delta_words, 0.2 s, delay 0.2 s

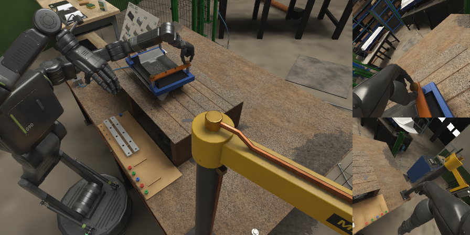R -271 452 595, -1 100 0, 94 0 -33, 96, tips 15 -12 123, 21 106 124, 4 106 125, -13 107 122, -28 104 102. L 24 694 1086, -1 100 0, -82 0 -57, 11, tips 15 -29 125, 15 -67 126, 6 -44 74, -10 -41 67, -21 -40 60. Base. Camera 1090, -4 73 69, 100 5 0

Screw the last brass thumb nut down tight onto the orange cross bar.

R right 0 L right 0 close 11t491490498i508509498m500500500r500500499l500500500 B500500500
